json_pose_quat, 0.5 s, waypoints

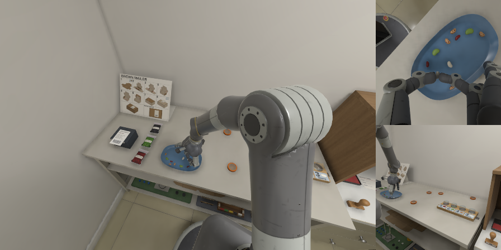R 366 387 40, -11 14 -98, 56 83 5, 4, tips 0 -16 157, 30 109 169, 0 11 160, -30 110 168. Base. Camera 10 195 764, 60 33 -73, 48 -88 0
{"arm": {"position": [0.366, 0.387, 0.040], "rotation": [0.074, -0.291, -0.953, -0.050], "gripper": 0.004, "thumb": [0.000, -0.016, 0.157], "index": [0.030, 0.109, 0.169], "middle": [0.000, 0.011, 0.160], "ring": [-0.030, 0.110, 0.168]}, "base": [0.000, 0.000, 0.000]}

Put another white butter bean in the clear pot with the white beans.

{"arm": {"position": [0.368, 0.382, 0.063], "gripper": 0.000, "thumb": [0.000, -0.014, 0.156], "index": [0.030, 0.110, 0.168], "middle": [0.000, 0.007, 0.158]}, "base": [0.000, 0.000, 0.001]}
